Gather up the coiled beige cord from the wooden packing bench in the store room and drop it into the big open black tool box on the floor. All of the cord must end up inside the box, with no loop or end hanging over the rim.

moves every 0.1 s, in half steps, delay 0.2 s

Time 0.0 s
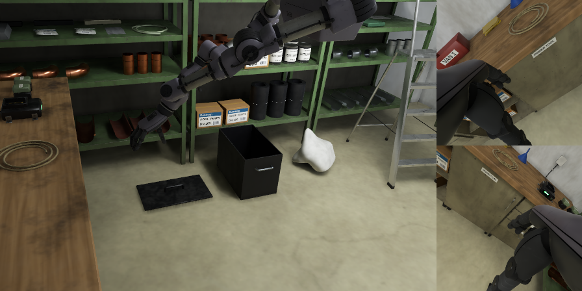C530 R474668686500600500407500463096t515488623i526605624m505606625r484606622l460602603e565585722 L445675561500600500593500537096t515512623i526395624m505394625r484394622l460398603e530575549

hold
R500502500 L500502500
R500508500e500508500 L500508500e500508500
R500514500e500514500 L500514500e498514499
R500522500e499522502 L500522500e498520499
R500528500e499528502 L500528500e500528500
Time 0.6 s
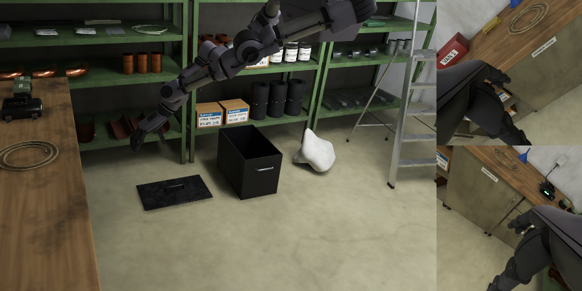C530 R474670686500600500407500463096t515488623i526605624m505606625r484606622l460602603e565586721 L445676561500600500593500537096t515512623i526395624m505394625r484394622l460398603e530577549

R500536500e500536500 L500536500e500538500
R500542500e501544498 L500542500e504548500
R500550500e504550493 L500550500e512564503
R500550500e504552493 L500550500e512566503
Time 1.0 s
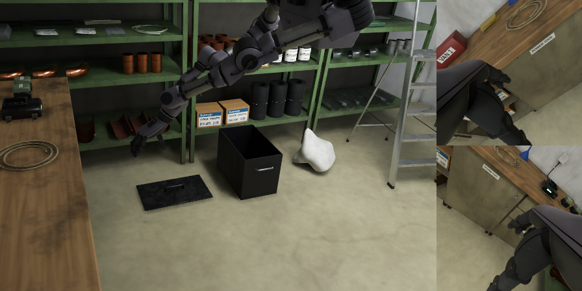C530 R474677686500600500407500463096t515488623i526605624m505606625r484606622l460602603e565594721 L445684561500600500593500537096t515512623i526395624m505394625r484394622l460398603e530584550

R500546500e502548497 L500548500e508558503
R500544500e501544498 L498544499e504552500
R500544500e500544500 L500544500e502548501
R500540500e499540502 L500540500e496536500
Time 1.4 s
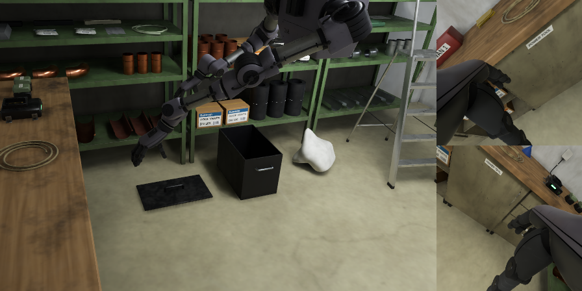C530 R474687686500600500407500463096t515488623i526605624m505606625r484606622l460602603e566604720 L445694561500600500593500537096t515512623i526395624m505394625r484394622l460398603e532597550

R498538499e499538502 L497538501e496534500
R498542499e500542500 L497542501e500542500
R501546498e500546500 L502548501e502548501
R502546501e500544500 L503546499e500546500
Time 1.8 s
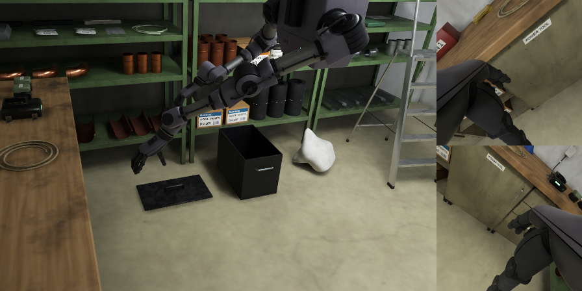C530 R474696686500600500407500463096t515488623i526605624m505606625r484606622l460602603e566613720 L445703561500600500593500537096t515512623i526395624m505394625r484394622l460398603e532606550

R499542502e500540500 L500540500e500542500
R500540500e500540500 L498540499e500542500
R501538498e499540502 L500540500e498538499
R500540500e499540502 L500540500e497536498
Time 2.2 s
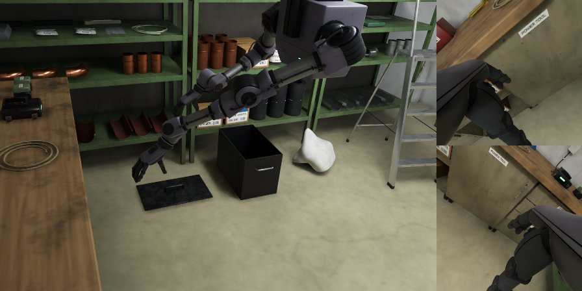C530 R474705686500600500407500463096t515488623i526605624m505606625r484606622l460602603e566622720 L445712561500600500593500537096t515512623i526395624m505394625r484394622l460398603e532615550

R499544502e501544498 L500544500e503548502
R500544500e501544498 L500544500e506552502
R501542498e500542500 L502542501e503546502
R500540500e500540500 L498540499e498538499
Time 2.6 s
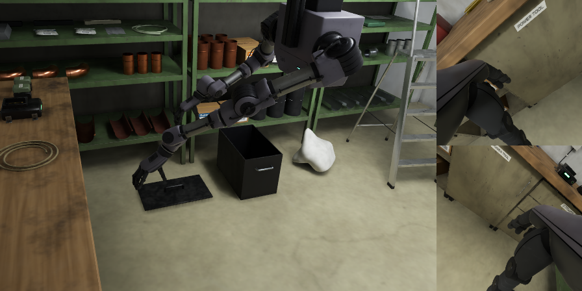C530 R474714686500600500407500463096t515488623i526605624m505606625r484606622l460602603e566631720 L445721561500600500593500537096t515512623i526395624m505394625r484394622l460398603e533624550

R499538502e499538502 L498540499e496534500
R500542500e500542500 L500542500e500544500
R500544500e501544498 L500542500e502544501
R500542500e500542500 L500542500e498538499
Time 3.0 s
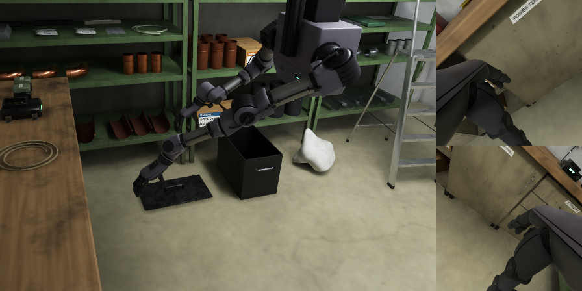C530 R474723686500600500407500463096t515488623i526605624m505606625r484606622l460602603e566640720 L445729561500600500593500537096t515512623i526395624m505394625r484394622l460398603e532633550

R500542500e499540502 L498540499e496538500
R500542500e500542500 L499542502e500542500
R500542500e500544500 L502544501e502546501
R500542500e500542500 L502544501e502546501
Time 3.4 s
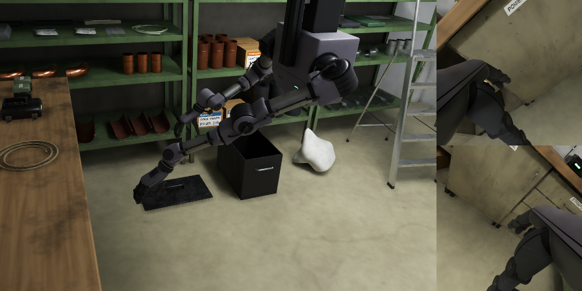C530 R474732686500600500407500463096t515488623i526605624m505606625r484606622l460602603e566649720 L445738561500600500593500537096t515512623i526395624m505394625r484394622l460398603e532641550

R500540500e500540500 L500540500e498538499
R500540500e499540502 L498538499e496534500
R500542500e500542500 L498542499e500544500
R500544500e500544500 L500544500e502548501
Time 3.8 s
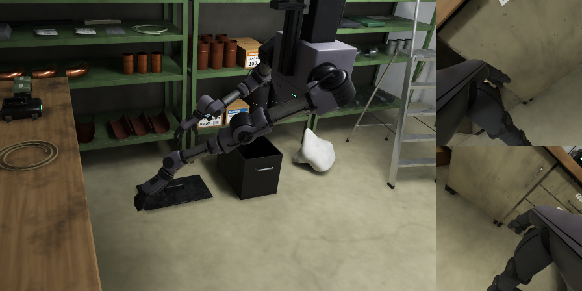C530 R474740686500600500407500463096t515488623i526605624m505606625r484606622l460602603e566658720 L445747561500600500593500537096t515512623i526395624m505394625r484394622l460398603e532650550

R500542500e500542500 L502544501e500542500
R500542500e499542502 L500540500e496536500
R498540499e499540502 L500540500e494534498
R500536500e497534505 L500536500e489524498
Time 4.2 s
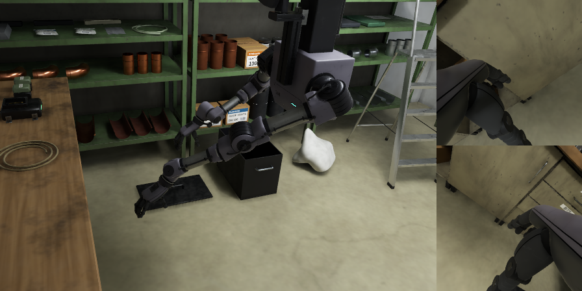C530 R474750686500600500407500463096t515488623i526605624m505606625r484606622l460602603e566667720 L445756561500600500593500537096t515512623i526395624m505394625r484394622l460398603e532659550

R500528500e495526511 L500530500e483512497
R500522500e497520508 L497520501e489510498
R500514500e499514502 L499514502e497510501
hold
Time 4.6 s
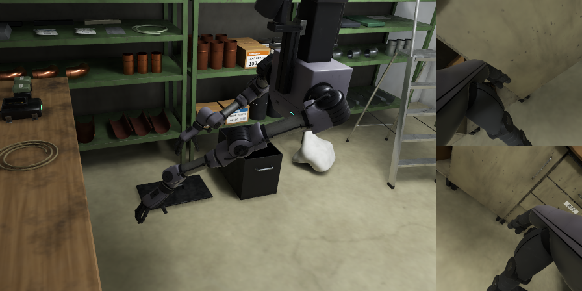C530 R474756686500600500407500463096t515488623i526605624m505606625r484606622l460602603e565673722 L445763561500600500593500537096t515512623i526395624m505394625r484394622l460398603e529663549

R500504500 L503504499
hold
hold
hold
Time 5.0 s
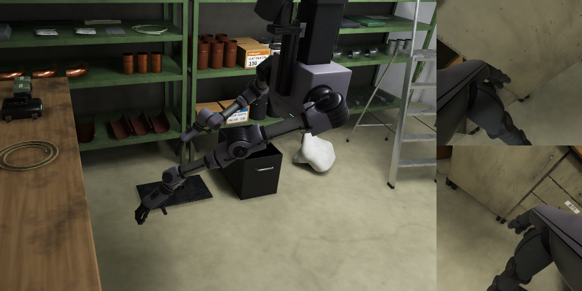C530 R474757685500600500407500463096t515488623i526605624m505606625r484606622l460602603e565674722 L445763561500600500593500537096t515512623i526395624m505394625r484394622l460398603e530663549

hold
B499499504
B498496511
B497493521
B496490531
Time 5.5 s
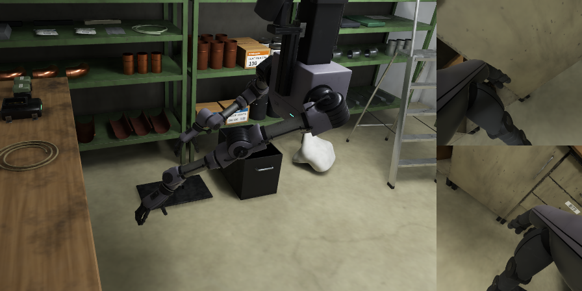C530 R473757684500600500408500462096t515488623i526605624m505606625r484606622l460602603e564674722 L446763560500600500592500538096t515512623i526395624m505394625r484394622l460398603e530663549

B495486541
R500500500 B493483550
B492481558
B492479564
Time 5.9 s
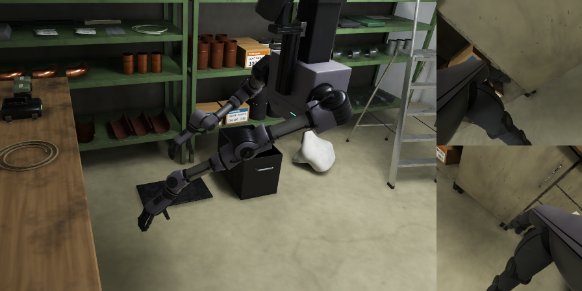C530 R464757676500600500413500451096t515488623i526605624m505606625r484606622l460602603e550674723 L451763549500600500587500549096t515512623i526395624m505394625r484394622l460398603e537663548

B491476571
B491475575
B490473579
B490473580
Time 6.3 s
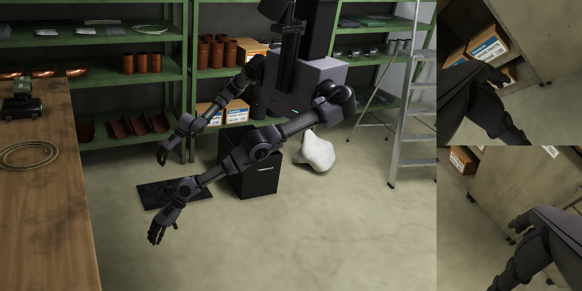C530 R451757658500600500424500435096t515488623i526605624m505606625r484606622l460602603e526674722 L464763531500600500576500565096t515512623i526395624m505394625r484394622l460398603e548663548

B490472583
B490472584
B490472583
B490473579
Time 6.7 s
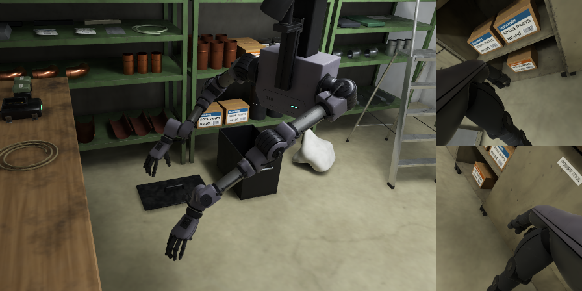C530 R441757634500600500442500418096t515488623i526605624m505606625r484606622l460602603e498674714 L484763514500600500558500582096t515512623i526395624m505394625r484394622l460398603e562663550

B491474577
B491476573
B492479565
B489483561
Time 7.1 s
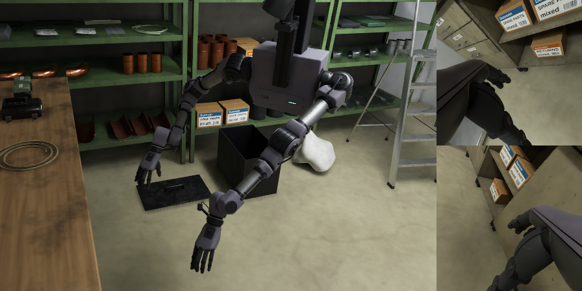C530 R437757611500600500462500408096t515488623i526605624m505606625r484606622l460602603e475674701 L506763503500600500538500592096t515512623i526395624m505394625r484394622l460398603e573663556

B488487553
B489491544
B491494534
B494496525
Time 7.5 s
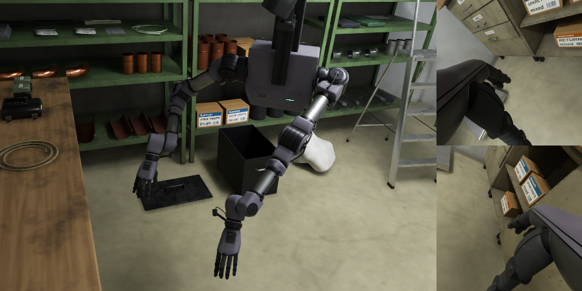C530 R440757595500600500477500403096t515488623i526605624m505606625r484606622l460602603e462674690 L525763500500600500523500597096t515512623i526395624m505394625r484394622l460398603e583663562

B496498516
hold
hold
hold
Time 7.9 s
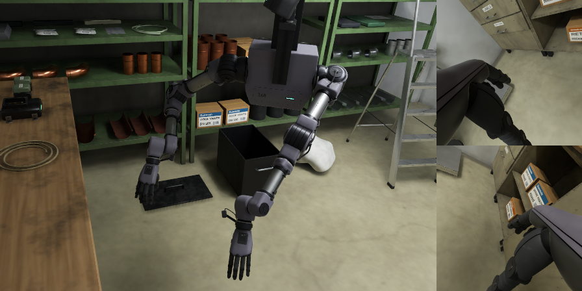C530 R442757589500600500482500402096t515488623i526605624m505606625r484606622l460602603e460674686 L532763499500600500518500598096t515512623i526395624m505394625r484394622l460398603e587664564

hold
hold
hold
R490486489501502498500
R480468476
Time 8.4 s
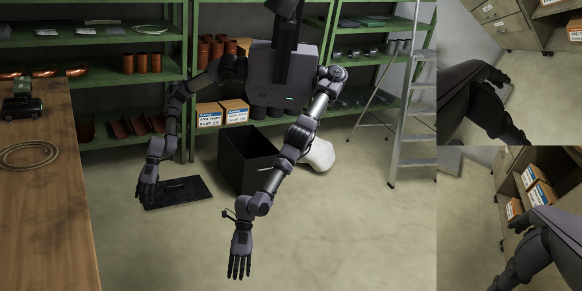C530 R442757590500600500482500402096t515488623i526605624m505606625r484606622l460602603e460674686 L531763499500600500518500598096t515512623i526395624m505394625r484394622l460398603e587664564

R469448459501504498500
R465438450504508498500
R465424443504510498500
R466416441504510498500
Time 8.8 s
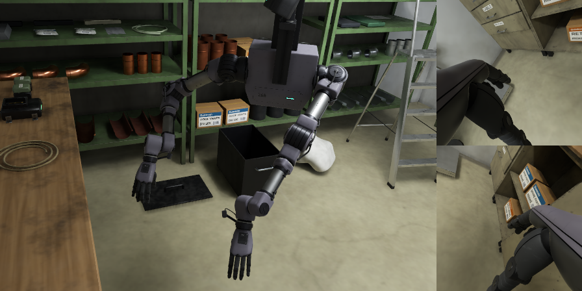C530 R437749584501600501479501402096t515488623i526605624m505606625r484606622l460602603e452667680 L531763499500600500518500598096t515512623i526395624m505394625r484394622l460398603e587664564

R464410442504512500500
R464410444504514500500
R466408448503516502500
R464404452502516504500
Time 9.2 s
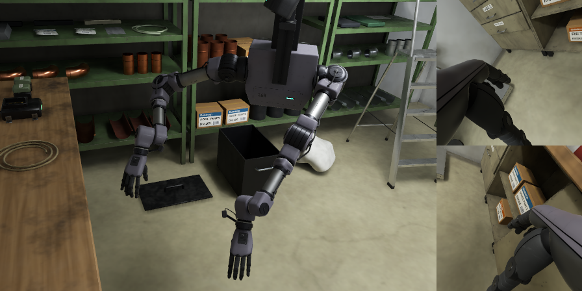C530 R429731572502600504471504404096t515488623i526605624m505606625r484606622l460602603e442655670 L531763499500600500518500598096t515512623i526395624m505394625r484394622l460398603e587664564

R463402458502518504500
R461400461500520504500
R459402467498522506500e490476475
R453400473498524506500e496502476
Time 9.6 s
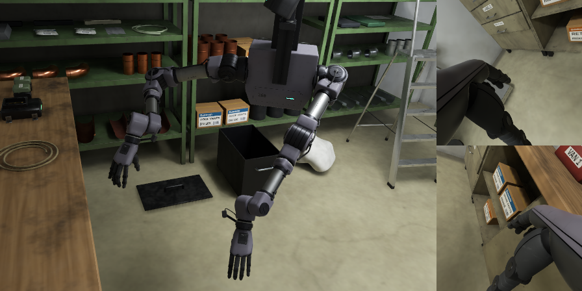C530 R422711562501600506459506409096t515488623i526605624m505606625r484606622l460602603e437644662 L531763499500600500518500598096t515512623i526395624m505394625r484394622l460398603e587664564

R452402479497524505500e498504477
R446402485495526504500
R438404489493526503500
R433410493492528502500
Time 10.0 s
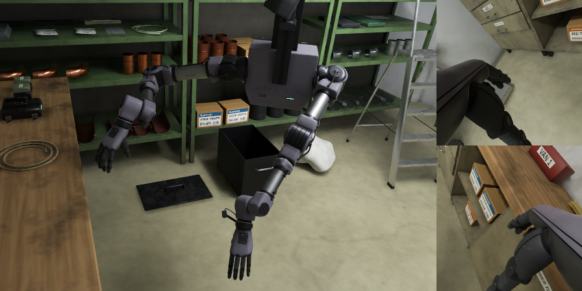C530 R412690556498600503444502417096t515488623i526605624m505606625r484606622l460602603e436644657 L532763499500600500518500598096t515512623i526395624m505394625r484394622l460398603e586663564

R426418498491530499500
R415428501489532498500
R405452504490530496500
R396476508492530495500
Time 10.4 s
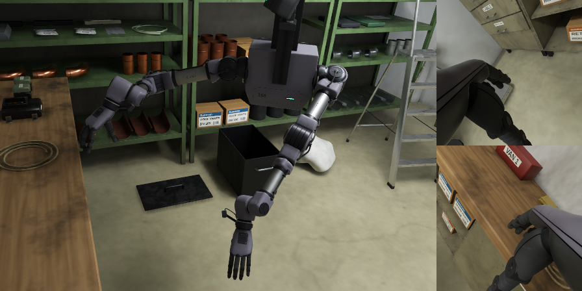C530 R397671555499600497427497431096t515488623i526605624m505606625r484606622l460602603e438651647 L531763499500600500518500598096t515512623i526395624m505394625r484394622l460398603e587663564

R394504514494528494500
R393528520499526497500
R401548530504522500500
R412558539507518504500
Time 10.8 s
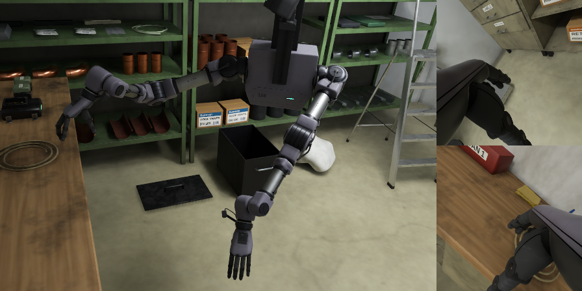C530 R375667557503600491415498448096t515488623i526605624m505606625r484606622l460602603e441655631 L531763499500600500518500598096t515512623i526395624m505394625r484394622l460398603e586663564

R425556545509514508500
R436552545509512508500
R453542537507510507500
R467530529506506506500
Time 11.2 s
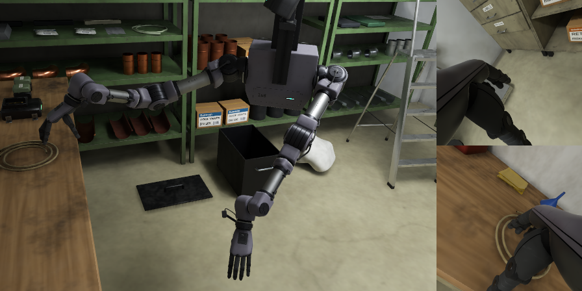C530 R358677565501600496409499459096t515488623i526605624m505606625r484606622l460602603e442654624 L531763499500600500518500598096t515512623i526395624m505394625r484394622l460398603e586663564

R482516517
R493506507503502502500
hold
R500502500
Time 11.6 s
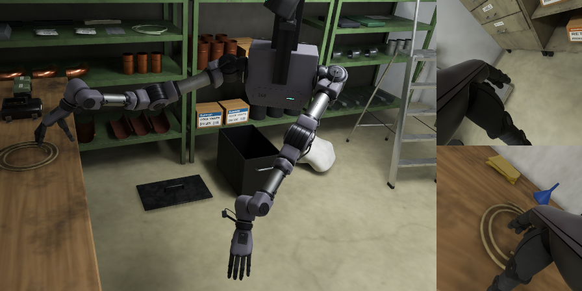C530 R352683571499600499408498462096t515488623i526605624m505606625r484606622l460602603e442653623 L531763499500600500518500598096t515512623i526395624m505394625r484394622l460398603e587663564

hold
hold
R498522496
R498546492501500498500
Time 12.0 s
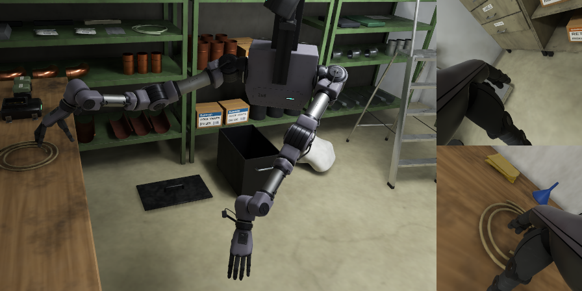C530 R352683571499600499407498463096t515488623i526605624m505606625r484606622l460602603e443654623 L531763499500600500518500598096t515512623i526395624m505394625r484394622l460398603e587663564

R500556493
R500548496501500498500
R498538499
R498526499
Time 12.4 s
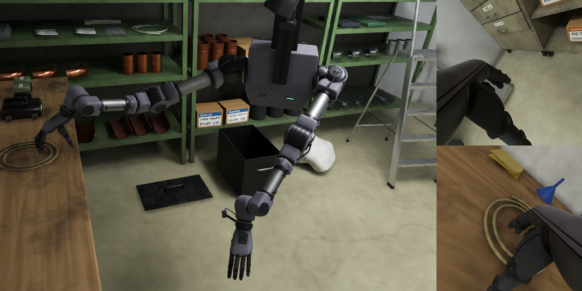C530 R352691570500600500407500462096t515488623i526605624m505606625r484606622l460602603e444655620 L531763499500600500518500598096t515512623i526395624m505394625r484394622l460398603e587663564

R500514500
hold
hold
hold
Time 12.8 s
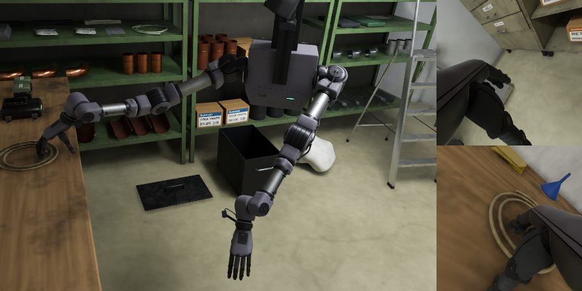C530 R352696569500600500407500462096t515488623i526605624m505606625r484606622l460602603e445656620 L531763499500600500518500598096t515512623i526395624m505394625r484394622l460398603e587663564

hold
R500504500
R500508500
R500510500
R502500501
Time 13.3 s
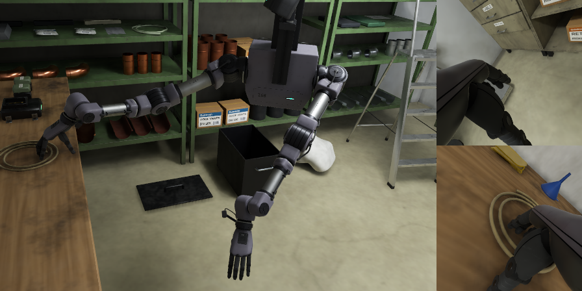C530 R352697569500600500407500462096t515488623i526605624m505606625r484606622l460602603e445656620 L531763499500600500518500598096t515512623i526395624m505394625r484394622l460398603e587663564

hold
Rm500501500
hold
hold
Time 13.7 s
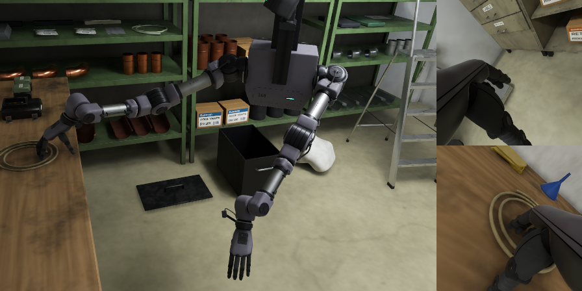C530 R352697570500600500407500462096t515488623i526605624m505606625r484606622l460602603e445656620 L531763499500600500518500598096t515512623i526395624m505394625r484394622l460398603e587663564

hold
R507498497t500503501i500497501m500497500r500497500l500498501
R518498495498498499500t500506501i499494501m500493500r501493500l501495502
R531498496t500509501i499491501m500490500r501491500l501493503
R546500498t500510500i499490500m500489500r501490500l501494503
R553500498t500510500i499490500m500489500r501490500l501495503
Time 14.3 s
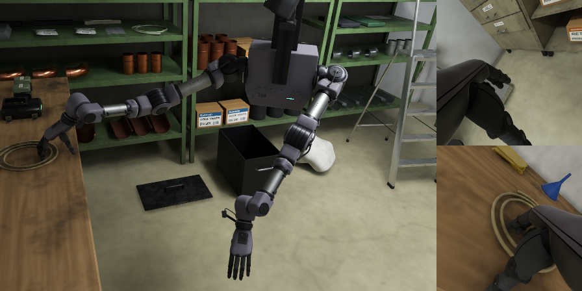C530 R354696569500600500408500462093t515492624i525600626m505602625r484601622l461598605e445660625 L531763499500600500518500598096t515512623i526395624m505394625r484394622l460398603e586663564

R554500496t500511500i499490500m500489500r501489500l501493503
R553500495t500511500i499490500m500489500r501489500l502493502
R550502496499500502500t500511500i499489500m500489500r501489500l502492501
R546504498494502513500t500511500i499489500m500489500r501489500l502491500
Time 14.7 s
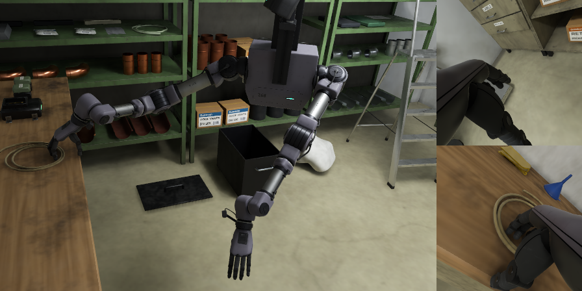C530 R365696568500600500408499462067t515505624i524588626m505588625r486588622l463591608e443663638 L531763499500600500518500598096t515512623i526395624m505394625r484394622l460398603e587663564

R542510501488502526500t500501500i500500499m500499500r500495500l502492500
R538512500486500534500t500510499i500496499m500498499r500495500l502492500
R535512496485498535500t500499500i500498500m500499500r500499500l500498500
R535512496483498534500t500502500i500496500m500495500r500497500l501497500
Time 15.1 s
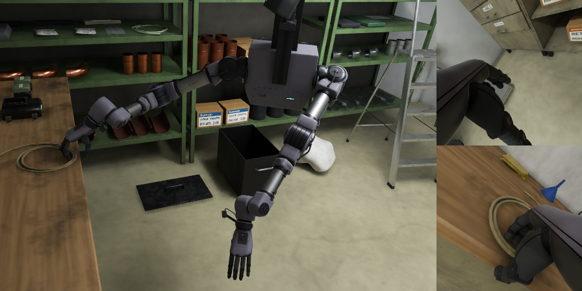C530 R374697568486599495408485463049t515515624i523579625m505579625r487577622l465579609e442661654 L531763499500600500518500598096t515512623i526395624m505394625r484394622l460398603e587663564

R536512499483498534500t500502500i500496500l501497500
R537512502487498532500t500511499i500495500m500499500r500497500l501496500
R537512502489500529500t502525495i499488498m500496499r500497500l501496500
R533512504488500526500t500499500i500498500m500499500r500500499l500500501
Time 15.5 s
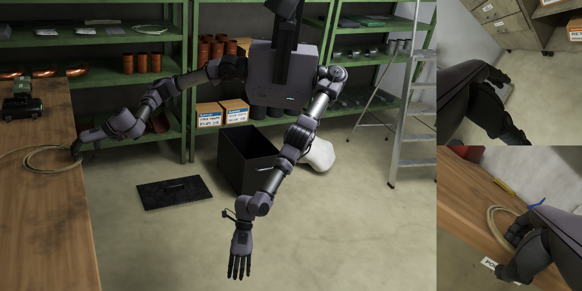C530 R381699567461591484416458465041t515519624i523576625m505574625r487574622l466575609e444663663 L531763499500600500518500598096t515512623i526395624m505394625r484394622l460398603e587663564

R526510507490500524500r500501500l500501500
R512514507488500526500m500501501
R498518503486500529500
R486526496486500534500
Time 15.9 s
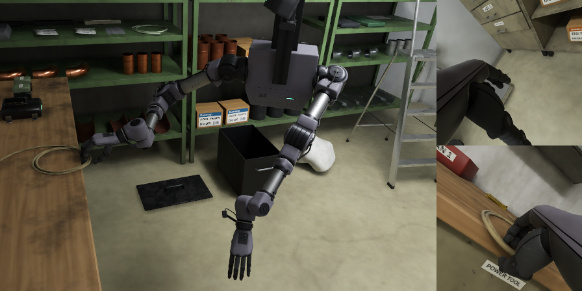C530 R387701568445580477426440469035t515523624i523573625m505573625r487573621l466574610e450672667 L531763499500600500518500598096t515512623i526395624m505394625r484394622l460398603e587663564

R479528492486500534500
R485520493492500521500
R493508496
R497500498499500502500
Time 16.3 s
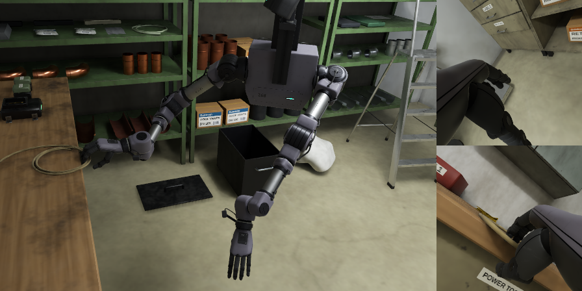C530 R383705567428563470442422476038t515520624i523573625m505573625r487574622l466574609e458683663 L532763499500600500518500598096t515512623i526395624m505394625r484394622l460398603e587663564

hold
hold
R497500501t500501500i500499500m500499500r500498500l500498500
Rt500505500i500496500m500495500r500495500l501495500
